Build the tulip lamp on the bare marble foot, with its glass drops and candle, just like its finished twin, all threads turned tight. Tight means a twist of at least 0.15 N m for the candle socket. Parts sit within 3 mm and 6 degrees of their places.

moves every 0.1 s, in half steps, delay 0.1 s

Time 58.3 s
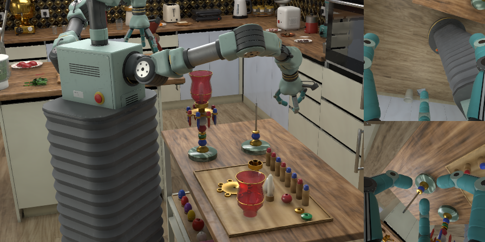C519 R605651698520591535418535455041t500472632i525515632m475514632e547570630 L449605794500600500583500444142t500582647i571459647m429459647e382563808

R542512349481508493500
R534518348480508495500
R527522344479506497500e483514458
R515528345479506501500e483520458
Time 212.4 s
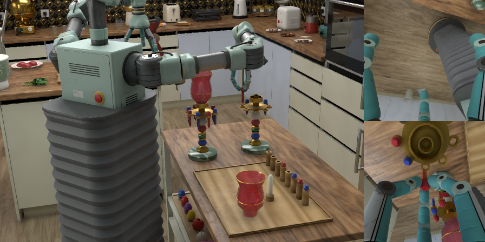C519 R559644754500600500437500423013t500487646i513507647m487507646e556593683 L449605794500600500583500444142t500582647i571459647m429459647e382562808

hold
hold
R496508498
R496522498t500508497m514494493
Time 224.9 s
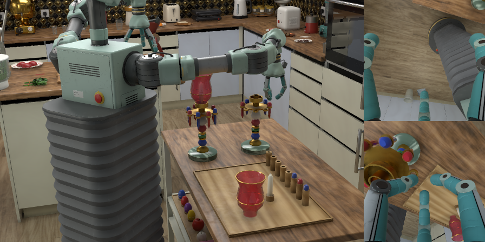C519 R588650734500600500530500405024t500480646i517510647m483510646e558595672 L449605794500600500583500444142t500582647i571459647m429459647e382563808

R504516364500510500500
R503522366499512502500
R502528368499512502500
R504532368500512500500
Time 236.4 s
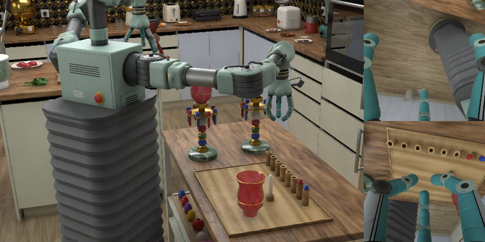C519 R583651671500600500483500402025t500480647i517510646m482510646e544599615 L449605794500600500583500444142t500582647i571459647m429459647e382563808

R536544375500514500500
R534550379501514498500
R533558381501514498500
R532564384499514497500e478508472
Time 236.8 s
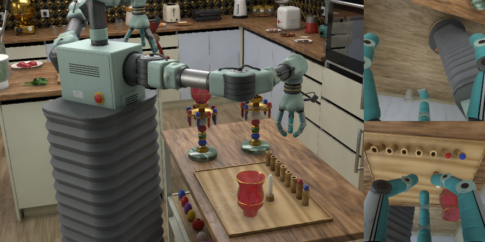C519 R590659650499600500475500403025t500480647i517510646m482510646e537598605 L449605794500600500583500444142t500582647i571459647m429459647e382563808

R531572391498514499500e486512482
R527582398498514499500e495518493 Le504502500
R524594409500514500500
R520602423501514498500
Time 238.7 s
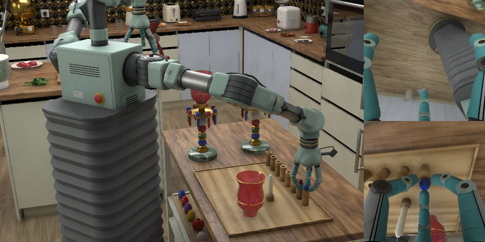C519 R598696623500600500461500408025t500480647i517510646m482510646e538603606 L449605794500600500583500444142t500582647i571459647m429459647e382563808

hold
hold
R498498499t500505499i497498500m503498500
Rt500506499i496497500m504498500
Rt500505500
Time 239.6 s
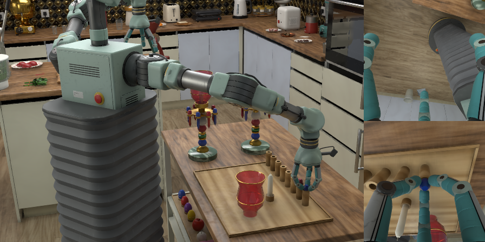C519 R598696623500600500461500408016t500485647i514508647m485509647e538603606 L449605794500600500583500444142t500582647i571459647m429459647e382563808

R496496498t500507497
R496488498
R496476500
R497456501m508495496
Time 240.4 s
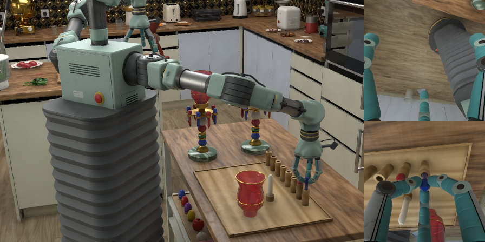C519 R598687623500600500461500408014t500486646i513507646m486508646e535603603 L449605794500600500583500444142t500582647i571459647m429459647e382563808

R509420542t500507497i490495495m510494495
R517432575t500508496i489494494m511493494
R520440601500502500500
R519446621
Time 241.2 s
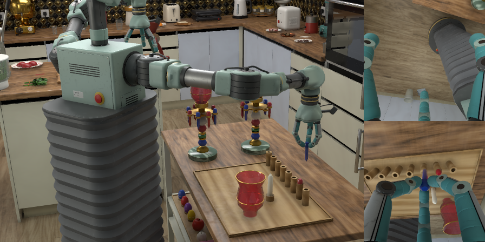C519 R604665650500600500460500408013t500487646i513507646m486508646e543600613 L449605794500600500583500444142t500582647i571459647m429459647e382563808

R496458632
R490460631
R485460633e539488590 Le504500500
R479458630500502500500
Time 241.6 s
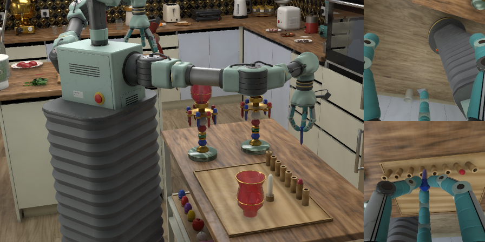C519 R604659672500600500460500408013t500487646i513507646m486508646e550600625 L449605794500600500583500444142t500582647i571459647m429459647e382563808

R475456630
R471456628
R468458627
R461458626
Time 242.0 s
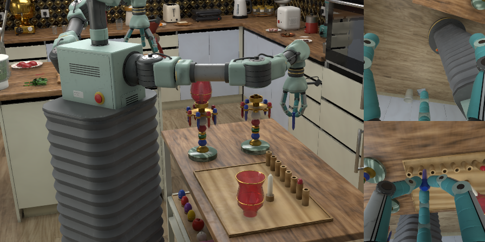C519 R601653695500600500459500409013t500487646i513507646m486508646e555597640 L449605794500600500583500444142t500582647i571459647m429459647e382563808

R458458624
R451458623
R448458621
R441460616
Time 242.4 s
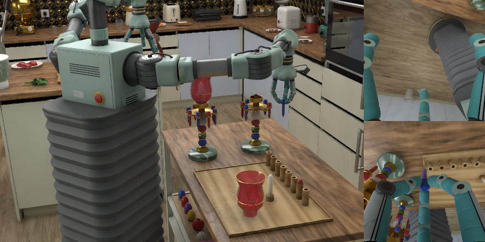C519 R595646716500600500459500409013t500487646i513507646m486508646e558594655 L449605794500600500583500444142t500582647i571459647m429459647e382563808

R440466609502502501500
R446478587
R456494563
R473512533500500500500
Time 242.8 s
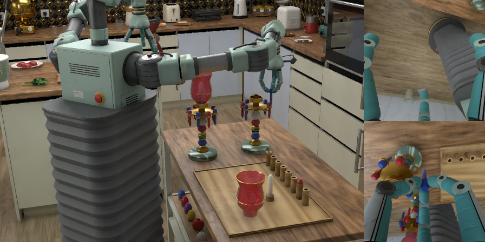C519 R585641737500600500458500409013t500487646i513507646m486508646e558591672 L449605794500600500583500444142t500582647i571459647m429459647e382563808

R486524515
R495522502
hold
hold
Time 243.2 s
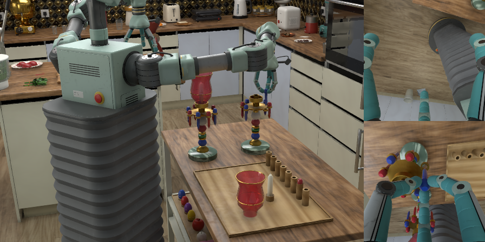C519 R582644740500600500458500409013t500487646i513507646m486508646e558593673 L449605794500600500583500444142t500582647i571459647m429459647e382563808

hold
hold
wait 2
R495496496
hold
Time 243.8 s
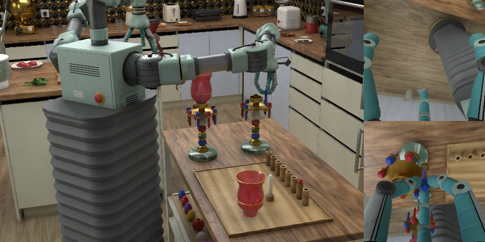C519 R582644740500600500458500409013t500487646i513507646m486508646e558593673 L449605794500600500583500444142t500582647i571459647m429459647e382563808

hold
hold
hold
R496510500
R496522500
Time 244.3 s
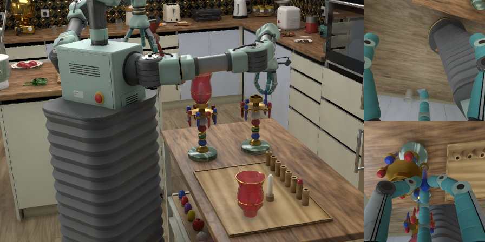C519 R582645739500600500458500409013t500487646i513507646m486508646e558593673 L449605794500600500583500444142t500582647i571459647m429459647e382563808

R496542500
R496554500i489495494m511492493
R496564500
R496564498
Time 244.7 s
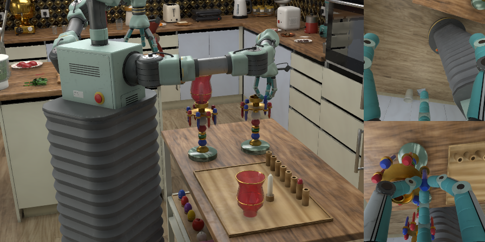C519 R582652739500600500458500409013t500486646i513507646m486507646e558597673 L449605794500600500583500444142t500582647i571459647m429459647e382563808

R496552498
R496534498
R496516500
hold
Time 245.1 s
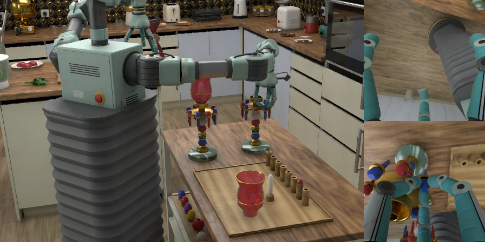C519 R582661739500600500458500409013t500486646i512507646m486507646e558602672 L449605794500600500583500444142t500582647i571459647m429459647e382563808

hold
hold
R496496498t500506497i492496496m508494496
R496494498t500502499i497499499m503498499
R496490498t500499500i501500500m499500500
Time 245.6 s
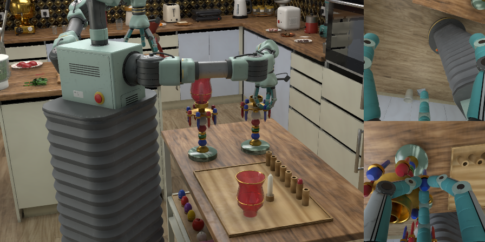C519 R582661739500600500458500409014t500486646i513507646m486507646e558602672 L449605794500600500583500444142t500582647i571459647m429459647e382563808

R496482498t500498500i502501500m498501500
R497468496t500497500i503502500m498502500
R498456490m498501500
R500452467t500497500
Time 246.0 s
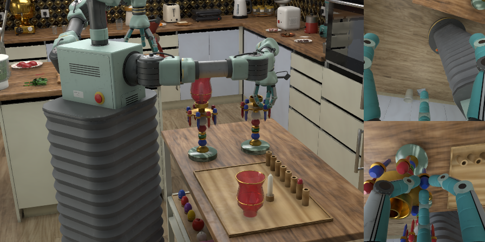C519 R582657739500600500458500409020t500483646i516509646m483509646e558600672 L449605794500600500583500444142t500582647i571459647m429459647e382563808

R504460437i502501500
R510472402t500498500m500501500
R512482379m500501500
R514492365
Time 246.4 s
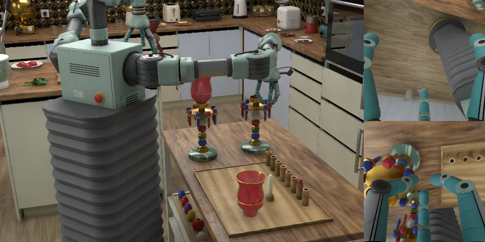C519 R583652729500600500458500409023t500481646i517510646m483510646e559598664 L449605794500600500583500444142t500582647i571459647m429459647e382563808

R514500360500498500500
R514506360
R515510363
R514514365t500499500
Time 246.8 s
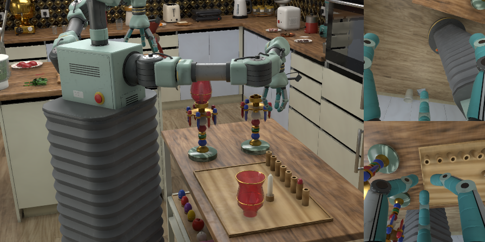C519 R586653705500600501459501409024t500480646i517510646m483510646e556598643 L449605794500600500583500444142t500582647i571459647m429459647e382563808

R514520365
R514524365
R515528363
R514532365
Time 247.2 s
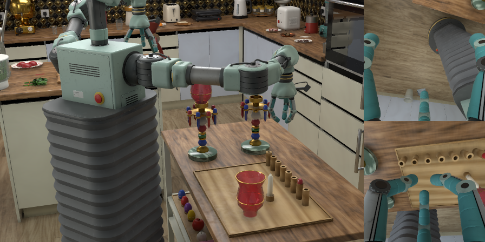C519 R589657682500600500459500409024t500479646i517510646m483510646e550599625 L449605794500600500583500444142t500582647i571459647m429459647e382563808

R514536367
R513542368
R513550373500498500500
R513560377
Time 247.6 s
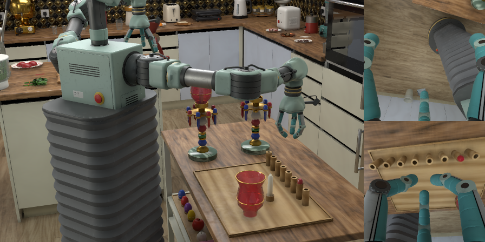C519 R592664660500600500459500409025t500479646i517510646m483510646e542599612 L449605794500600500583500444142t500582647i571459647m429459647e382563808

R514570384
R510584396e484510479 Le504500500
R509594413e494516495
R504600442
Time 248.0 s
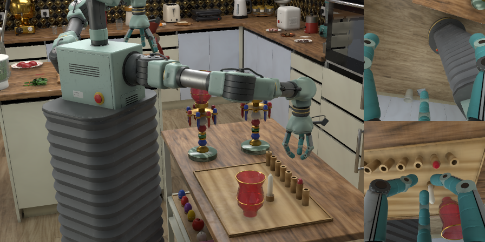C519 R595679639499600501460500408025t500479646i517510646m483510646e536600604 L449605794500600500583500444142t500582647i571459647m429459647e382563808

R502596468
R499578488
R497558496
R496530500
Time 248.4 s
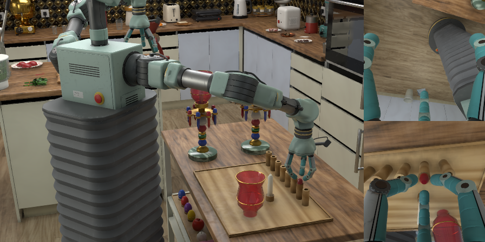C519 R596693635499600500460500408025t500479646i517510646m483510646e538602606 L449605794500600500583500444142t500582647i571459647m429459647e382563808

R496512500
hold
hold
hold
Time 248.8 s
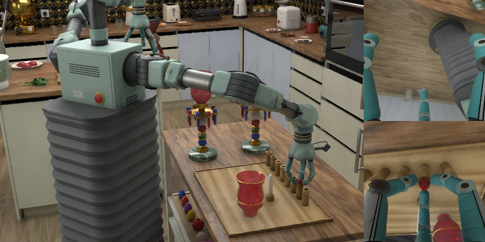C519 R595696635500600500460500408025t500479646i517510646m483510646e539602608 L449605794500600500583500444142t500582647i571459647m429459647e382563808

hold
hold
R497496501
R499496502
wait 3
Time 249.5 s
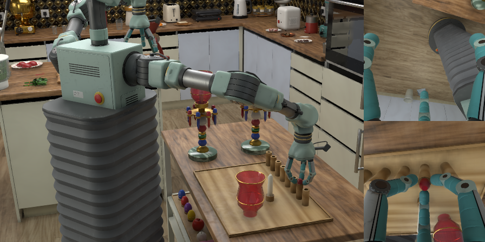C519 R596696635500600500460500408025t500479646i517510646m483510646e540602608 L449605794500600500583500444142t500582647i571459647m429459647e382563808

R496498500t500503500i497499500m503498500
Rt500504500i496498500m504498500
Rm504498500
Rt500504500i496498500m504498500
Rt500504500i496498500m504498500
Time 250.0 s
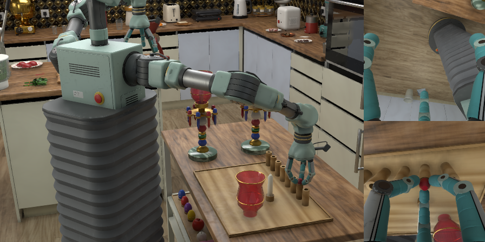C519 R596696635500600500460500408016t500484646i514508647m486508647e540602608 L449605794500600500583500444142t500582647i571459647m429459647e382563808

Rt500504500i501500500m500500499
Rt500501499i496498498m504498498
Rt500505497i491495495m509495495
Rt500508496i486492493m514492493
R498492499t500508496i487493493m513493493
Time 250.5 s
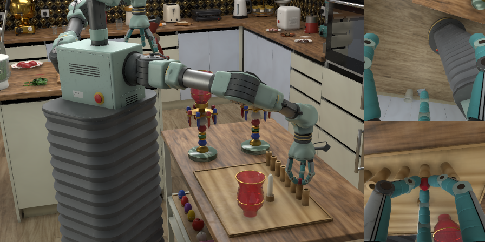C519 R596696635500600500460500408014t500485646i513507646m487507646e540602608 L449605794500600500583500444142t500582647i571459647m429459647e382563808

R496484498t500508496
R496466498
R496448500
R497426501
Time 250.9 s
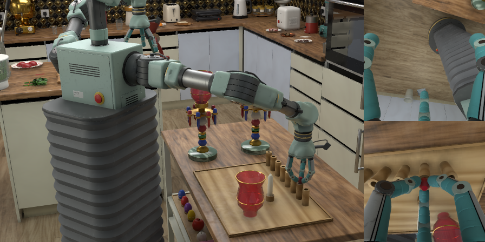C519 R596692635500600500460500408013t500485646i513507646m487507646e538602606 L449605794500600500583500444142t500582647i571459647m429459647e382563808

R496410500
R489406508498504499500
R475412524498510499500e485494480
R459424547500516500500e488496488
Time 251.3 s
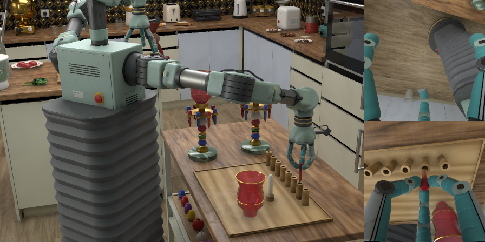C519 R595679636500600500459500409013t500485646i513507646m487507646e536600603 L449605794500600500583500444142t500582647i571459647m429459647e382563808

R443432572500522500500e493500492
R433440592500526500500e503500504
R431446606500528500500
R432452612499528502500
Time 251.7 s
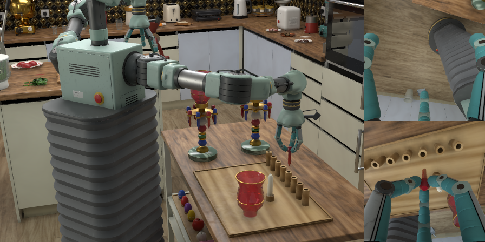C519 R586668648501600500448500415013t500485646i513507646m487507646e533599601 L449605794500600500583500444142t500582647i571459647m429459647e382563808

R439454617501526503500
R444456620501526503500
R450456622502526501500
R454456622500528500500
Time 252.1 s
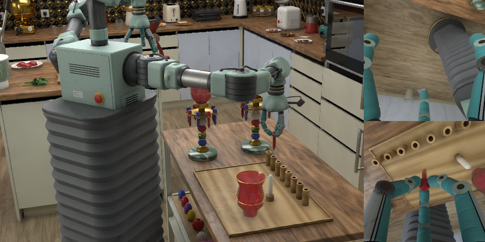C519 R576661668500600500435500424013t500485646i513507646m487507646e538599606 L449605794500600500583500444142t500582647i571459647m429459647e382563808

R459456625500528500500
R466454626500528500500
R471454628500526500500
R477454629500526500500e551488616 Le504500500
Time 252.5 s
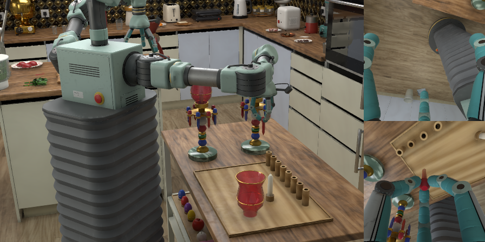C519 R570654689500600500424500435013t500485646i513507646m487507646e547599620 L449605794500600500583500444142t500582647i571459647m429459647e382563808

R484454630500526500500
R491452629502528501500
R495452629502528501500
R501456627501526498500
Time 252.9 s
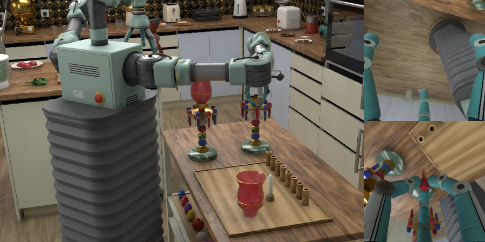C519 R568647711500600500414499448013t500485646i513507646m487507646e555597640 L449605794500600500583500444142t500582647i571459647m429459647e382563808

R509458624501524498500
R511470610501522498500
R512484586500518500500
R509502555500512500500
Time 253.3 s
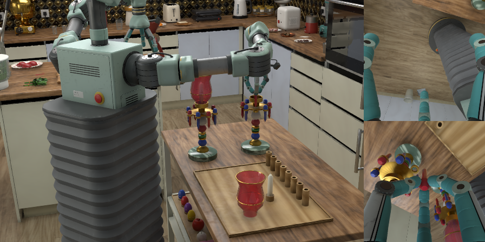C519 R570641733500600500407500462013t500485646i513507646m487507646e558593664 L449605794500600500583500444142t500582647i571459647m429459647e382563808

R505518527
R501524507501504498500
hold
hold
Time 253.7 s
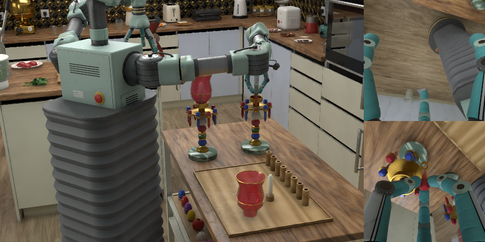C519 R571644737500600500406500465013t500485646i513507646m487507646e558595668 L449605794500600500583500444142t500582647i571459647m429459647e382562808

hold
hold
hold
hold
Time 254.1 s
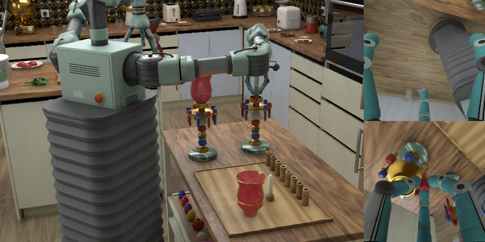C519 R571644737500600500406500465013t500485646i513507646m487507646e558595668 L449605794500600500583500444142t500582647i571459647m429459647e382562808

R495498497
hold
hold
Ri487495493m512495494
hold
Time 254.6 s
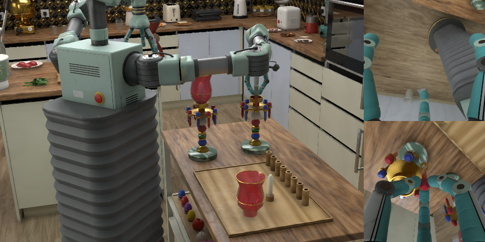C519 R571644737500600500406500465013t500485646i513507646m487507646e558595668 L449605794500600500583500444142t500582647i571459647m429459647e382563808

hold
R496508500
R496522500
R496542500
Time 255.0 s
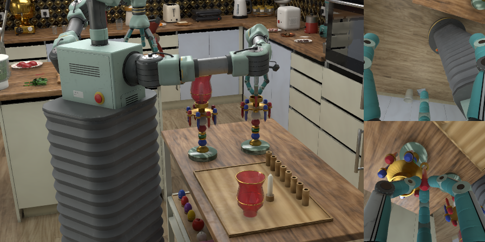C519 R571645737500600500406500465013t500486646i513508646m487507646e558595668 L449605794500600500583500444142t500582647i571459647m429459647e382563808

R498554499
R498564499
R498562499
R496550498
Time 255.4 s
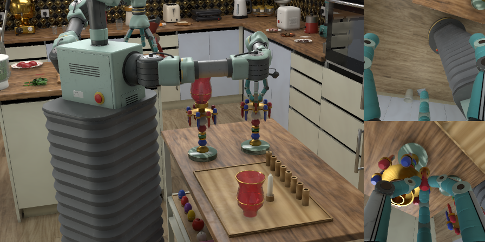C519 R571653737500600500406500465013t500486646i513508646m487507646e558600667 L449605794500600500583500444142t500582647i571459647m429459647e382563808

R496534498
R496518498
hold
hold
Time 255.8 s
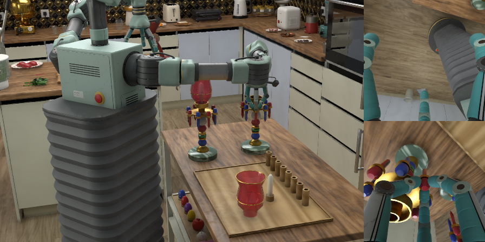C519 R571661737500600500406500465013t500486646i513508646m487507646e558604667 L449605794500600500583500444142t500582647i571459647m429459647e382563808

hold
R496496500t500504498i494497497m506497497
R496494500t500500499i499500500m501500500
R496490500t500498500i501501500m499501500
R496482498t500497500i502501500m498501500
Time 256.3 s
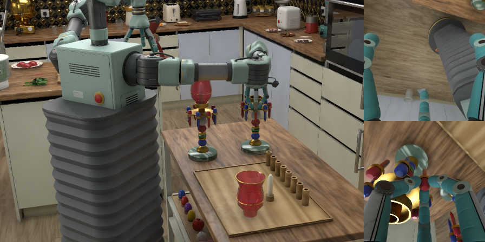C519 R571661737500600500406500465015t500485646i513508646m487508646e558604667 L449605794500600500583500444142t500582647i571459647m429459647e382563808

R497462496t500497500i502501499m497501499
R496442489
R497426465i502501500m498502500
R496424436t500499501i502501501
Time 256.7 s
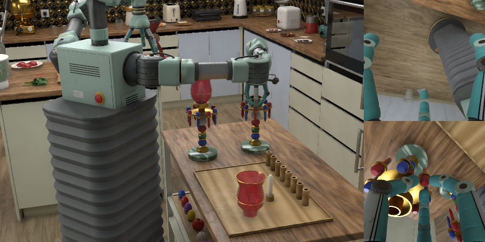C519 R571657736500600500406500465020t500481646i515509646m484509646e558602667 L449605794500600500583500444142t500582647i571459647m429459647e382563808

R494436402500502500500t500499501m499501501
R494450379t500499501
R495468364t500499500
R495482360499502502500i501500500
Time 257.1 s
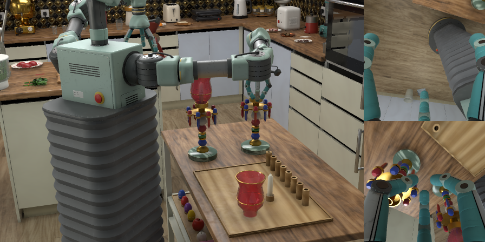C519 R571646723500600500406500466024t500480647i517510647m483510647e558597653 L449605794500600500583500444142t500582647i571459647m429459647e382562808

R493498359499502502500
R492510361
R494518361500502500500
R494526361
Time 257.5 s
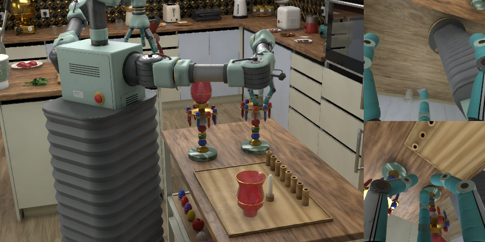C519 R570645699500600500406500467025t500480646i518510647m482510647e553597631 L449605794500600500583500444142t500582647i571459647m429459647e382563808

R495534364498502499500
R494542366498502499500
R495550369
R494556370500504500500e427510411 Le504500500
